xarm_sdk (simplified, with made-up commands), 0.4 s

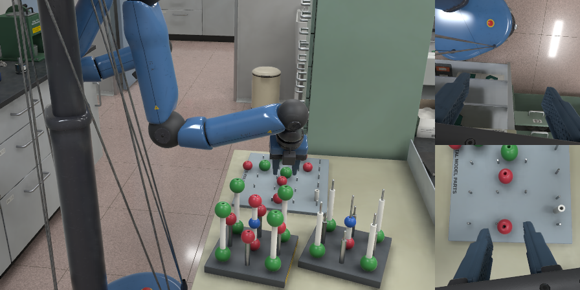R 432 -280 129, 15 44 -88, 95 -32 0, 41. L 196 216 148, 0 0 -100, 54 84 0, 94. Base. Camera -114 -1432 761, 27 87 -41, 96 -29 0
right.set_servo_cartesian([431.6, -280.1, 129.3, -179.9, -27.9, 71.0])
right.set_gripper_position(373)
left.set_servo_cartesian([195.7, 215.9, 147.6, -179.9, 0.1, 147.6])
left.set_gripper_position(850)
base.move(0.0, 0.0, 0.0)

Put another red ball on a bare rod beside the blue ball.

right.set_servo_cartesian([427.4, -262.0, 79.2, -180.2, -26.2, 85.9])
left.set_servo_cartesian([195.8, 215.7, 147.6, -179.9, 0.1, 147.6])
